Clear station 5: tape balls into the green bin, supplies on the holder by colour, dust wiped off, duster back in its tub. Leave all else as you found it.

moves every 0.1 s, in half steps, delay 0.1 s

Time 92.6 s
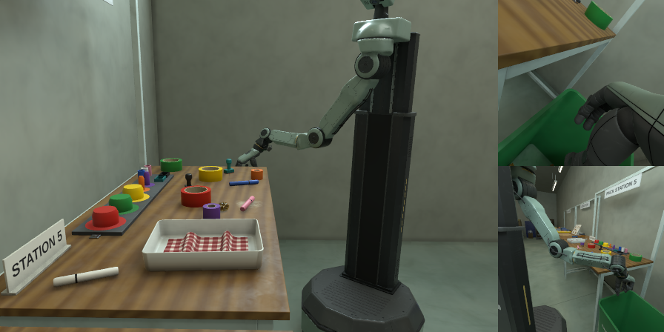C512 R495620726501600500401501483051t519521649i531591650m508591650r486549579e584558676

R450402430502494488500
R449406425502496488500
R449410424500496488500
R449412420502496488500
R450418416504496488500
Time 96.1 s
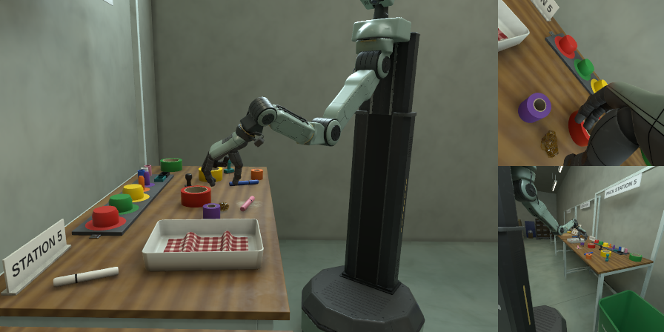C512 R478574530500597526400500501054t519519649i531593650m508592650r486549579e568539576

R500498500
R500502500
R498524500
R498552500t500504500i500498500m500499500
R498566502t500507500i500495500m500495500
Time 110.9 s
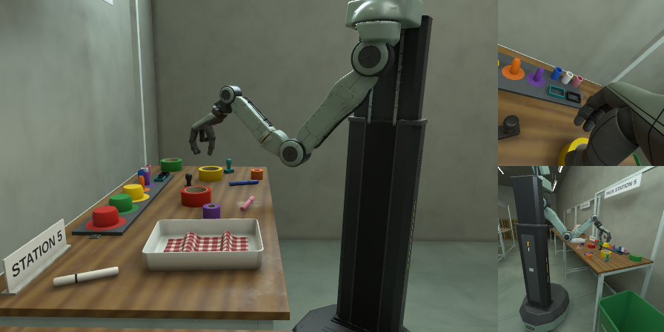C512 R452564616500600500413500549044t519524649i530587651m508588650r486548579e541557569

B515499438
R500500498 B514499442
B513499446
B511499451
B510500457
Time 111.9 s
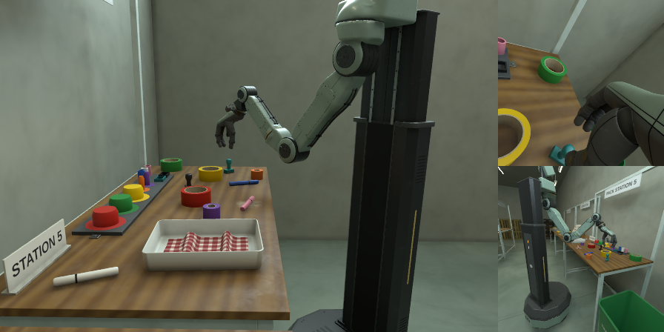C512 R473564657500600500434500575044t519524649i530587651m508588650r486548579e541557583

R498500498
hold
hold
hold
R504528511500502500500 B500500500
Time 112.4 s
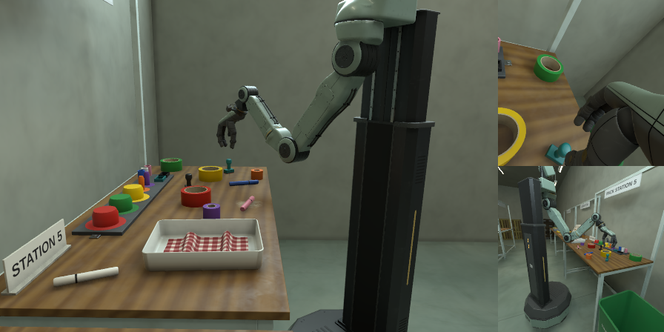C512 R474564658500600500435500576044t519524649i530587651m508588650r486548579e541557584

R509552522500504500500
R508540515
R503512507
hold
hold
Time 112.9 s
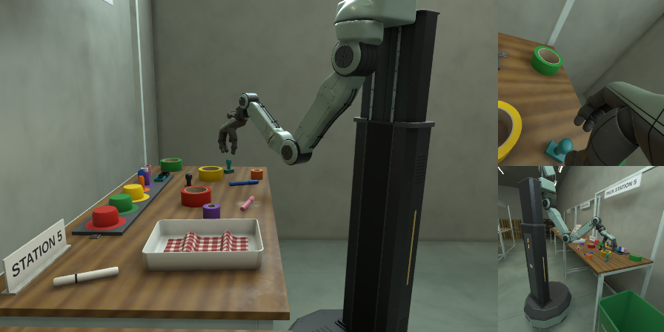C512 R475572661500600500436500577044t519524649i530587651m508588650r486548579e544559583

R500528498
R502554500t500505500i500496500m500498500
R502558500t500509500i500492500m500494500
R500544500t500511500i501490500m500491500
R500526498t500512500i500489500m500490500
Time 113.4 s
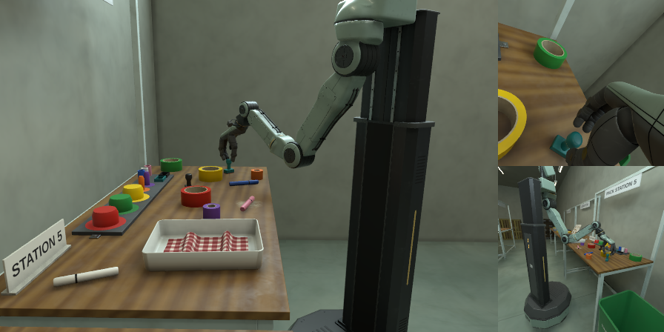C512 R475582661500600500437500577034t519530649i530582651m508584650r486548579e546561580

Rt500505500m500489500
Ri500496499m500494499
Rt500503499i500495499m500499500
Rt501512497i500494498m500499498r500500499
Rt502519495i499491498m500496498r500500496
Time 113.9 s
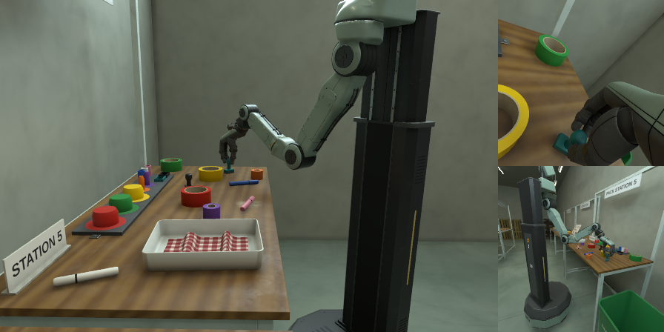C512 R475584661500600500437500577021t519535649i531574651m508575650r486548579e547562579

R500500500t503521493i498489496m500492496
Rt503514496i498492497m500494498r500500496
Ri498491497r500500497
Rr500500497
Rr500501497
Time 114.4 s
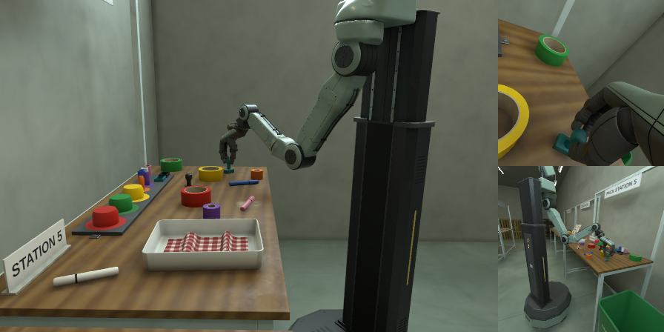C512 R475584661500600500437500577018t519537649i531574650m509576650r486548574e547562579

Rr500501497
R498494500
R491468495502496502500r500501497
R477444489505492507500
R445448474514482514500
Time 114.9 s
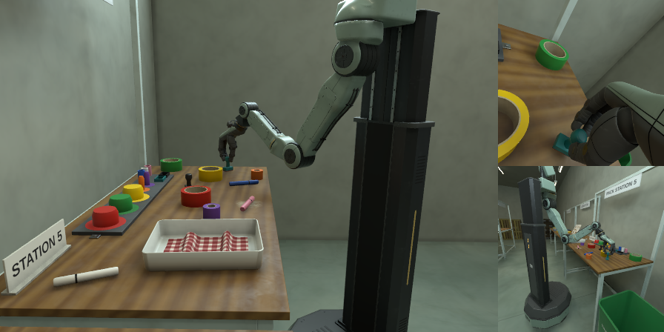C512 R473579660498600501435498576019t519537649i531574651m509576650r486550569e546562580

R414466457521472521500r500502499
R399478446523468524500t503515496r500502499
R395482444519466521500t503516495i498490497m499493497
R398486442514466516500t503518495i498489497m499492497
R400486440510468512500t503519494i498488496
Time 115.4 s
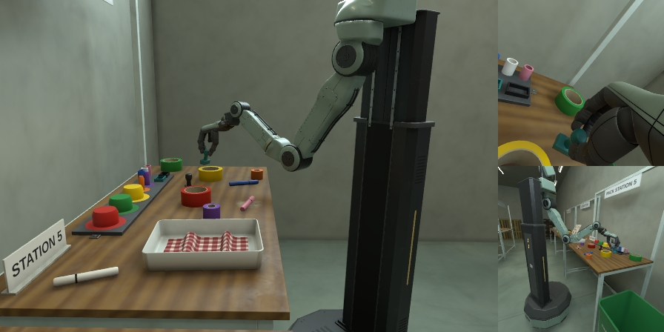C512 R448571648479596516419474553018t519538649i531574651m508575650r486552568e543563574

R403492435506468503500
R402494429499468492500
R404496425494468483500
R406500423491468478500
R418502429491472476500
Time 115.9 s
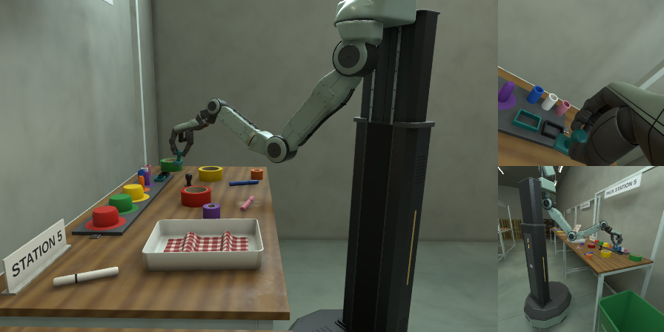C512 R421569629481598509406479526018t519538649i532574650m508575650r486552568e528555574

R425502432489476476500
R440514444491480478500
R461534462494486485500
R481536479495492493500
R495518493
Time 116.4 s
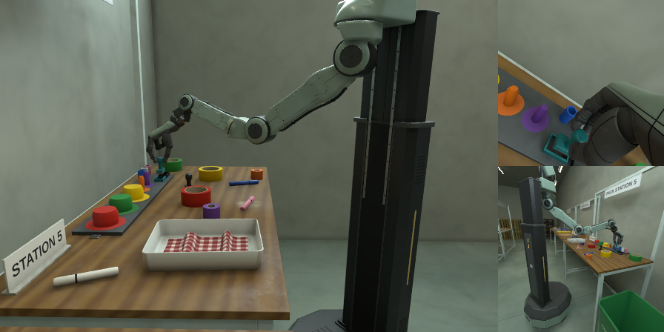C512 R405574614499600500400499508018t519538649i532574650m508575650r486552568e510537576

hold
hold
R500500500t505519494i497488496
hold
R498504502
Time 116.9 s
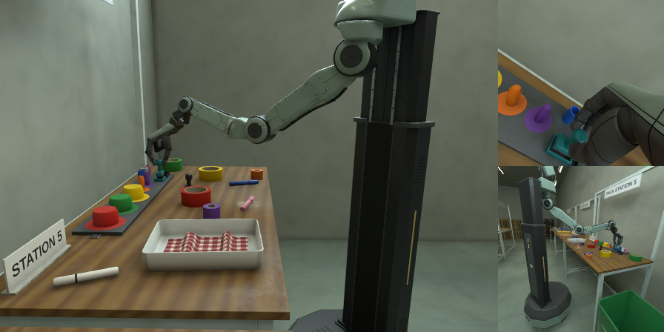C512 R405575614499600499400499508018t519538649i531574650m508575649r486552568e509537576

R498508502502502500500t504516496i498489497m500494498r500500499
R500510500t503513496i498491497m500496498
R500510500i498490497
R500510500
R500510500
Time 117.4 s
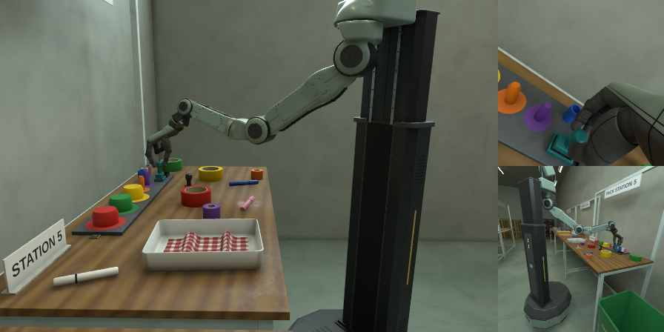C512 R404578614499600500400499509018t520537649i531574651m508575649r486552567e509537575

R500510500t503515496
R500500500t503517495m500495498
Rt503519494i498489496m500494498
Rt503519495
hold
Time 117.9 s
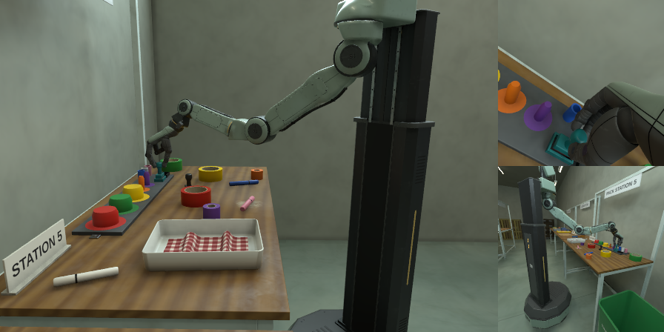C512 R404578614499600500400499509018t520537648i531574650m508574649r486552567e510537575

hold
hold
R500490500t503517495i498489497m500495498
R500482500498500498500t503515496
R502484500
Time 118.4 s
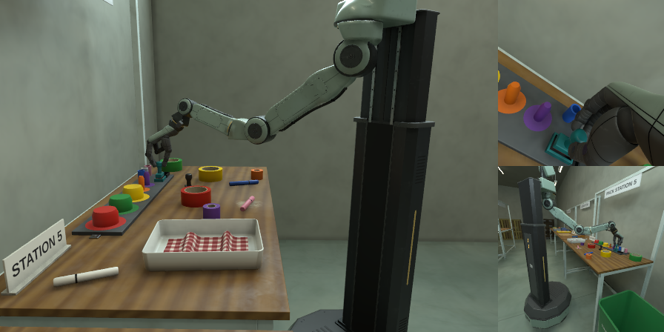C512 R404577614499600500400499509018t520537649i531574651m508575649r486552567e509537575

R502494498
hold
Rt502514496i498490497m500496499
hold
R500504502498500500500
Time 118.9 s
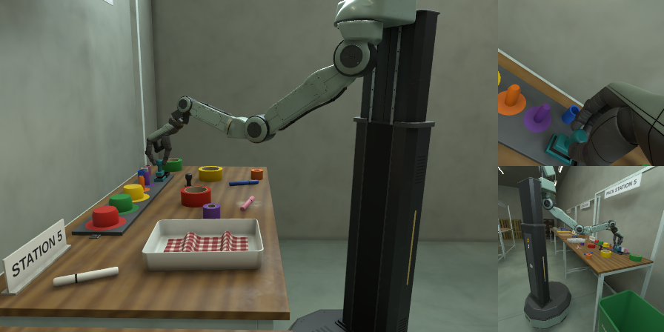C512 R405576614500600499400500509018t520537649i531574651m508575650r486552567e509536576

R500508502496498497500
R498508502496498497500
R498508500
R500508500
R502510498
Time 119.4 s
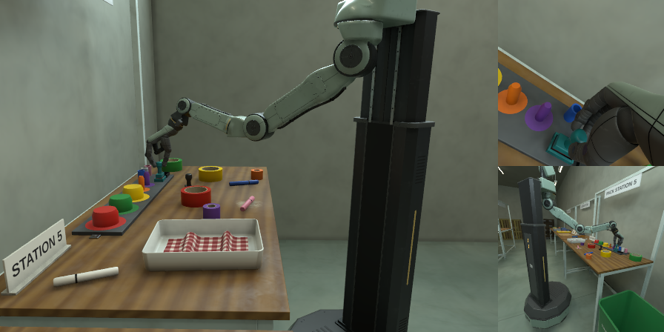C512 R404578614501600497400502508018t519537649i531574651m508575650r486552567e508535577

R502508500
R500508500
R500510500
R500510498
hold
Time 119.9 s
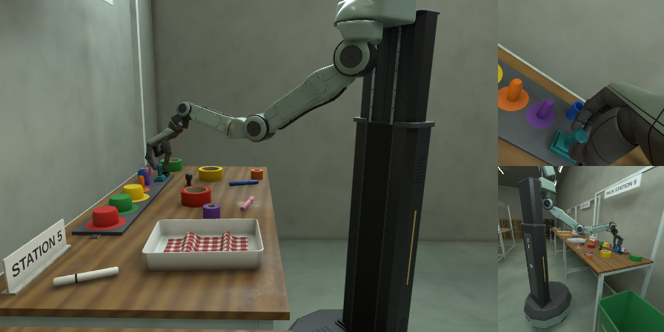C512 R404581614501600497400501508018t519537649i531574651m508575650r486552567e509535577

Rt503515496i498489497m500495498
Rt503517495i498488496m500494497
Rt503519494m500493497
Rt502514496i498491497m500495498
Rt501505499i499497499m500499500
R500500502t500499500i500501500m500501500
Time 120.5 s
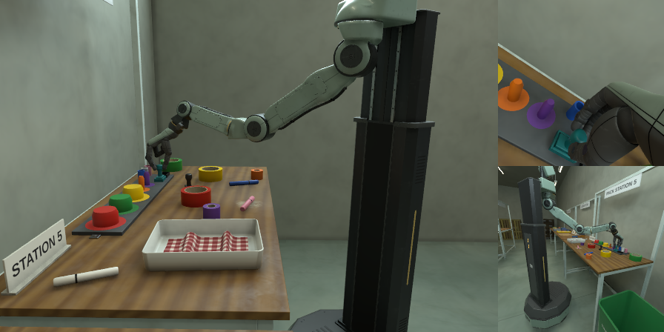C512 R404581614501600497400501508018t519537649i531574651m508575649r486552567e509536576

Ri500501500
Ri500501500m500501500
Rt500499500i500501500m500502500
Rt500497500i500503500m500504500
Rt500493499i499508499m500508500r500498504
Rt500492499i499509499m500507500r500497507
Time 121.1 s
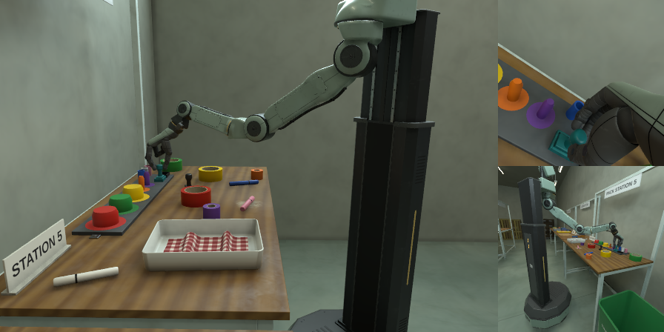C512 R404581614501600497400501508024t519534649i532577651m508578649r486552567e509535577

Rt500496500i499506500r500497509
Ri500502500m500501500r500498507
R500494498i500499500r500500506
R503466496t500501500
R509440491t500499500i500501500m500502501
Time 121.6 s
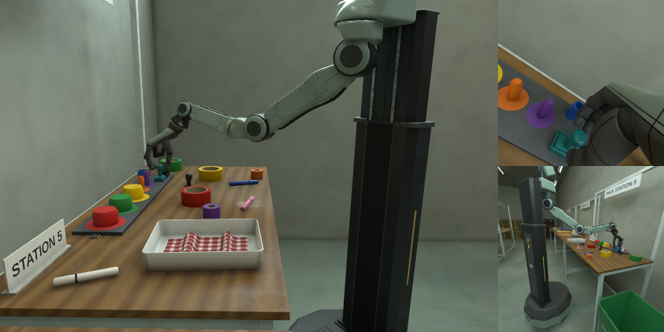C512 R404580614501600497400501508037t519528649i531584650m508584649r486548577e509535577

R528442478500498500500t500496500i500504500m500504501r500500501
R548460465
R557472456502498500500m500502500
R564480449502496500500t500499500
R571490444500494498500
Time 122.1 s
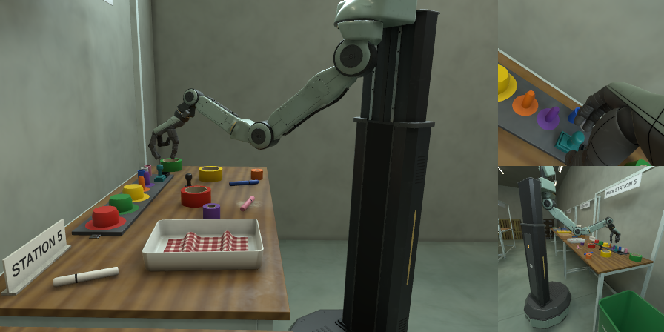C512 R413567607500600499400500507044t519525649i531588650m508588650r486549580e514543573

R578496439
R585500434500496498500
R582512438500494498500
R559530454
R534538473
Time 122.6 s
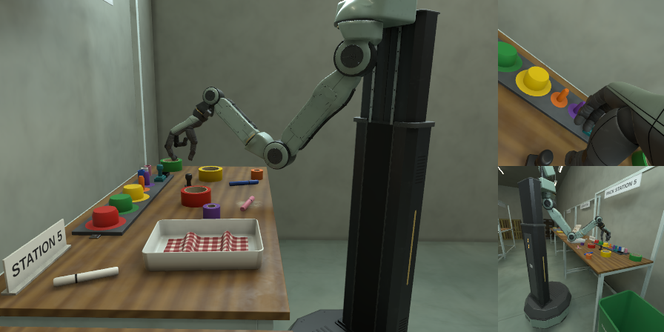C512 R435566590499600500400499502044t519524649i531588650m508588650r486549580e528559563

R514524488
R502508498
hold
hold
R502528500502498500500
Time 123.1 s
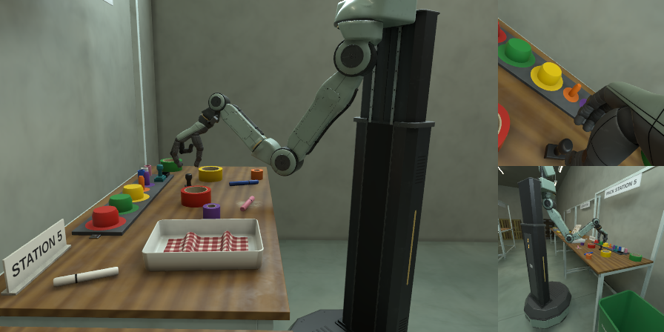C512 R439571587500600500400500502044t519524649i531588650m508588650r486549580e533563560

R502556500t500502500i500498500m500498500
R500558500t500506500i500494500m500494500
R500546500t500509500i500491500m500491500
R500526500t500511500i500490500m500489500
Rt500511500i500489500m500489500
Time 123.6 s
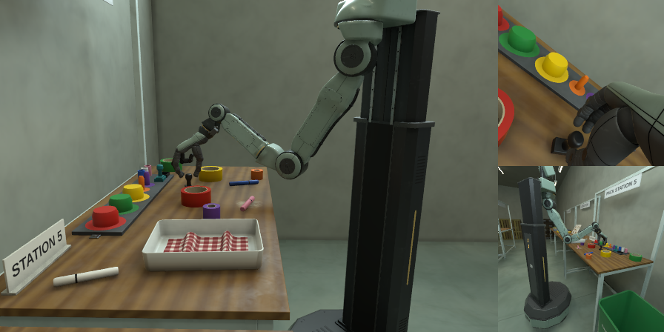C512 R439583587500600500400500501034t519529649i531583650m508583650r486549580e537566558

Rt500501500i500498500m500498500
Rt501506498i499497499m500497498r500500498
Rt502513496i499495498m499495497r500500496
Rt502517494i499492497m499492496
Rt501515495r500500496
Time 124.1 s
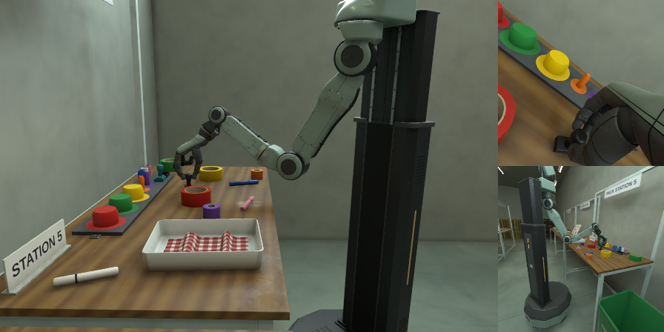C512 R439584587500600500400500501020t520536648i531576650m508575650r486549578e538566557

Rt501516495i499491497m500492497r500500497
Rt501515496r500500497
Rr500501497
R500494500r500501497
R500464500
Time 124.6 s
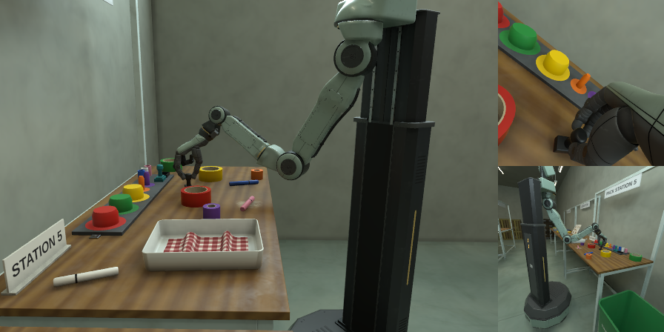C512 R439584587500600500400500501018t519537648i531575649m508575649r486549572e538566557

R497432504500502500500r500501497
R487416518500506500500
R470416538498510500500
R448440565498516500500r500501498
R430466587500522500500
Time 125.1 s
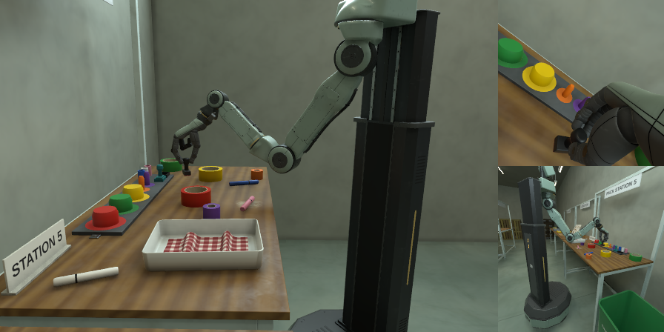C512 R436567591500600500400500505018t519537648i531575649m508574649r486550569e529560563

R425482596500524502500
R425486598500526502500
R429488592502524502500
R435488585501522504500
R442512574501520504500
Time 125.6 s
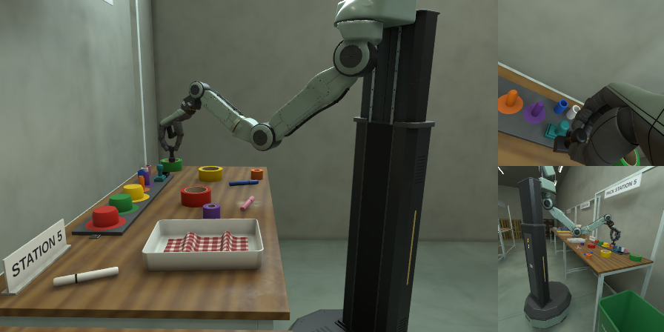C512 R416560617500600499404501527018t519537648i531575649m508574649r486551567e513541575

R450548563504518503500
R467570542504512503500
R485574518
R497556504502502502500
R502526500502502502500
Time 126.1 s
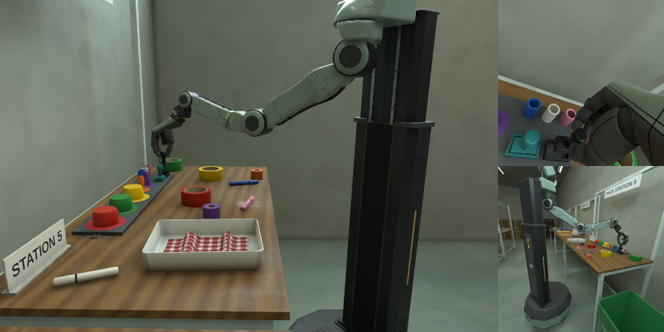C512 R405572631499600499408500539018t519537648i531575649m508574649r486551567e508531581

hold
hold
R500502498
R500504498
R500508498
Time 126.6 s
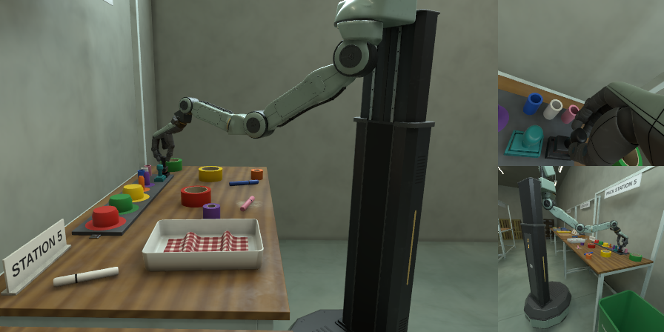C512 R405576631498600500408499540018t519537648i531575649m508574649r486551567e508533580

R500510498
R500510500
R500510500
R500510500
R500510500
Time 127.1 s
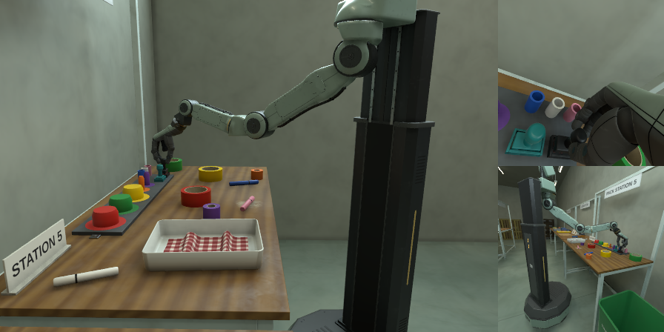C512 R405578631498600500408499540018t519537648i531575649m508574649r486551567e509533580

R500508500
R500510498
R500510498
R502508500i498490498m500493498
hold
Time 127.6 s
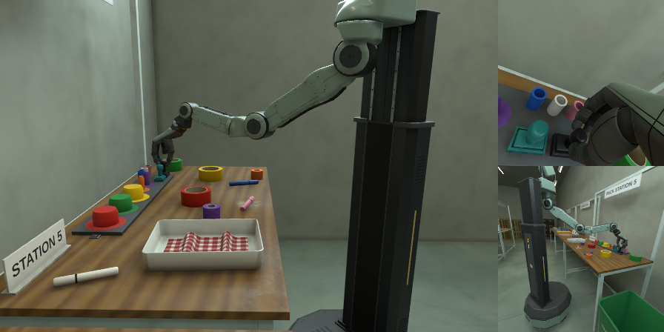C512 R405581631498600500408499540018t519537648i531575649m508574649r486551567e509534579

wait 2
R500502500t501514496i498492497m500494498
Rt501506499i499497499m500498499
Rt501500500i500501500m500501500
Rt500499500
Ri500501500m500501500
Rt500499500i500501500m500501500
Rt500498500i500502500m500503500
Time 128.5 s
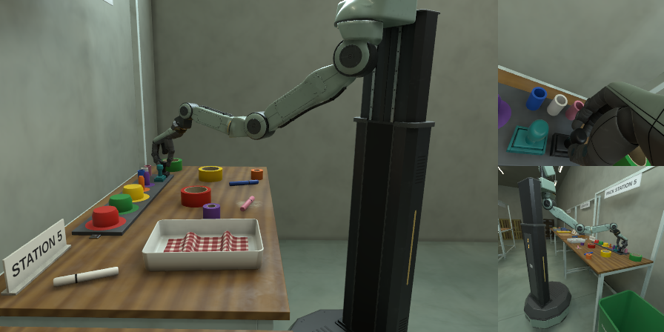C512 R405581631498600500408498540022t519535648i531577650m508576650r486551567e509534579

R500500500t500494500i500507500m500507500r500499502
Rt500492500i500509499m500508500r500499506
Rt500495500i500505500m500505500r500499506
Rr500499507
Rr500499506
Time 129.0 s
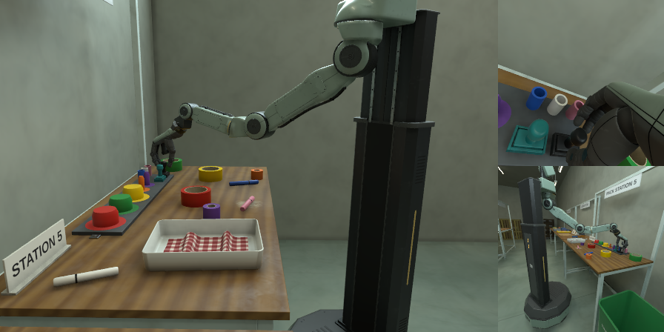C512 R405581631498600500408499540037t519528648i531585650m508584650r486550573e509534579

R506482501t500497500i500503500m500504500r500499506
R516452502t500493500i500507500m500507500
R538448504t500490500i500510500m500510500
R570472508500498500500t500489500i500511500m500511500
R593494512t500488500i500511500m500511500
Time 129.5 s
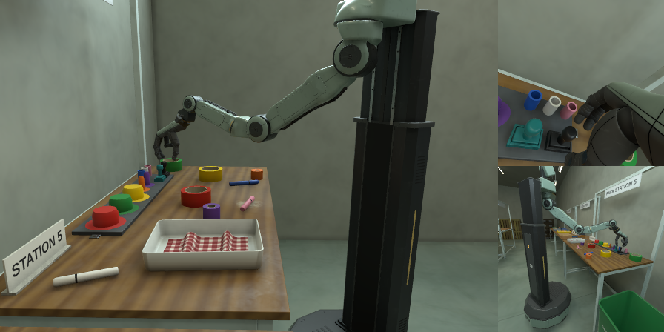C512 R411573632498600500408498540053t519520648i531593650m508592650r486549579e511536580

R604500510498496498500t500488500i500511500m500511500
R613502505t500488500i499511500m500511500
R619502500499496496500t501489500i499511500m500511500
R622502494t501489500i500511499m500511500
R604508491499496496500t500489500i500511499m500511500
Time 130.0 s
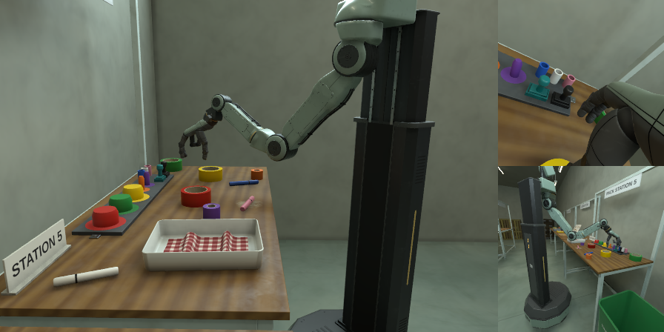C512 R441573633498600500407498537088t519503648i530610650m508610650r486549579e529554578

R578518492t500491501i500507501m500511500
R545518495t500490499i500506501m500511500
R516510498500498498500i500503500m500507500
R502502500i500504499
hold
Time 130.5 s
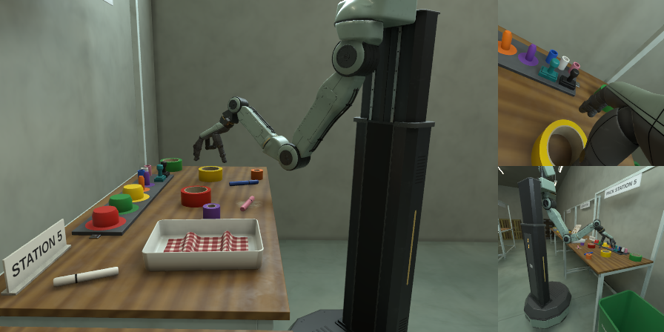C512 R456576631499600501406499535115t519488648i531620651m508625650r486549579e541562574

hold
R500520500i500503499
R500550500498502498500t500505501i500499500
R500562500t500508501i500496500m500496500
R500554500t500508501i500493500m500493500
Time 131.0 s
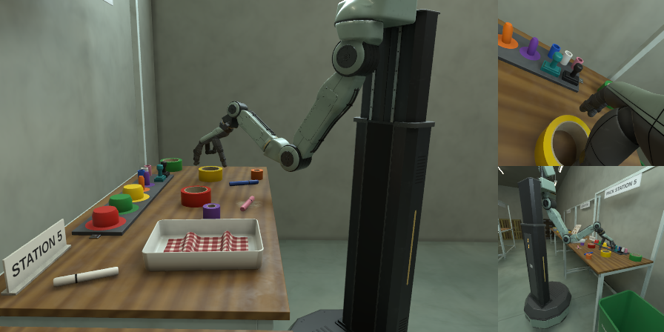C512 R456583632501600499407501535114t520490648i530621650m508625650r486549579e542563573

R500534500t500506500i500494499m500490500
Rt500502501i500504499m500501500
Rt500513503i500501501m500498501r500500498
Rt501524503i500494503m500493501r500500496
Rt501529501i499487503m500488500
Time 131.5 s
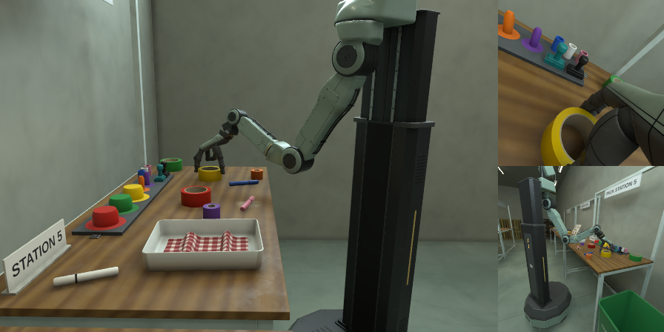C512 R456588632500600500407501536103t519498650i531621651m508619650r486549578e543564571

R500502500i499485503m500489500r500500497
Ri499484503m500488500r500500497
Rr500500497
Ri499486503r500501497
Rr500501497
hold
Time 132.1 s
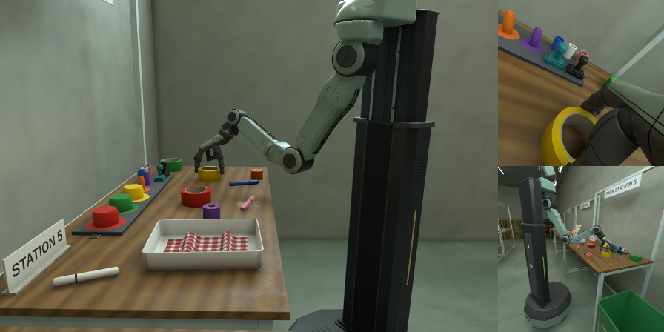C512 R456588632500600500407500536099t519500650i531620651m508618650r486549572e544564571

R495480493r500501497
R488450484
R468440459
R446450429r500501498
R431462411
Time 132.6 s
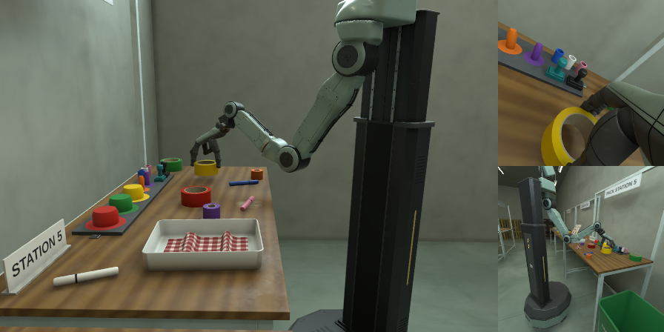C512 R451579625500600500407500536100t519500650i531620651m508618650r486551569e540563571

R428470404
R427474406
R429474406
R429478406
R428480404
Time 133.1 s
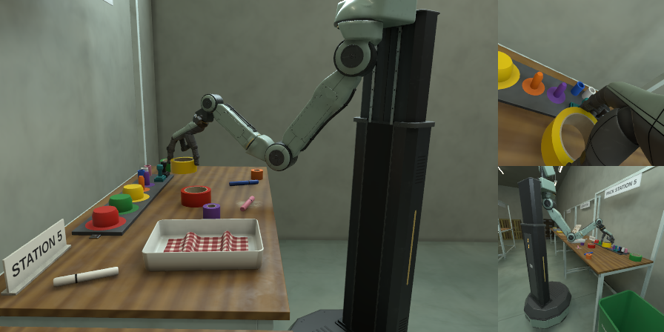C512 R431572599501600500407501536100t519500650i531620651m508618650r486552567e528559563

R429484404
R429484404
R427486406
R427490406
R429492406
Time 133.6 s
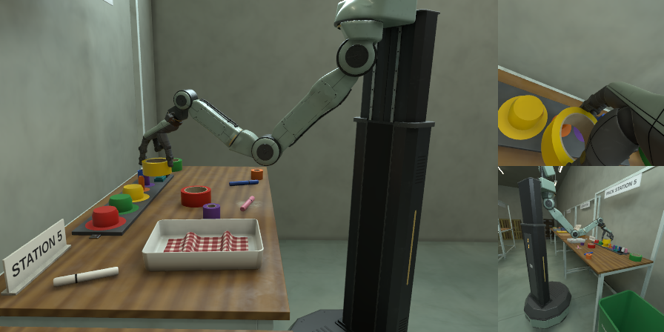C512 R410568573501600500407501536100t519500650i531620651m508618650r486552567e515552552

R429494406
R446510427
R468534455
R485532480
R496512497
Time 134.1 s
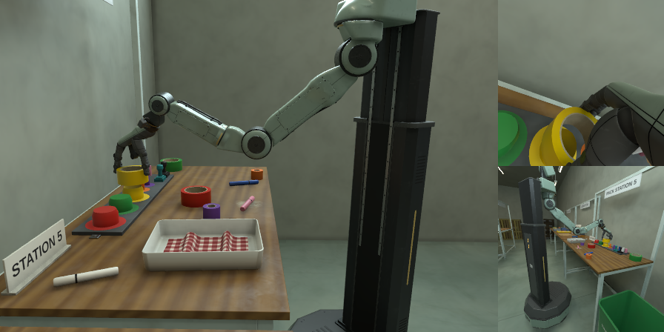C512 R395572553501600500407501536100t519500650i531620651m508618650r486552567e505544541

hold
Rt503525501i498485503
R500500500
R500516500498500502500
R502536500
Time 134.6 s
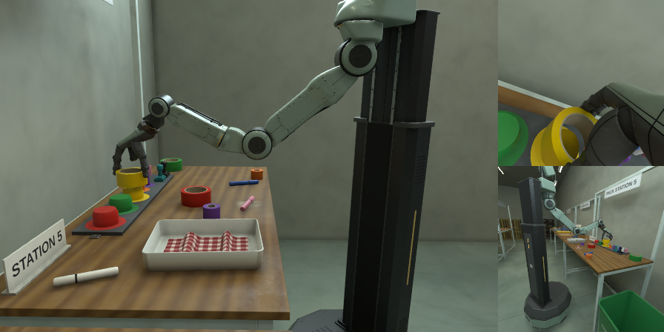C512 R395573553500600499407500536100t520500650i530620651m508617650r486552567e505545541

R504552501498500502500
R502558500
R502542500t500526501i499486503
R500514500
hold
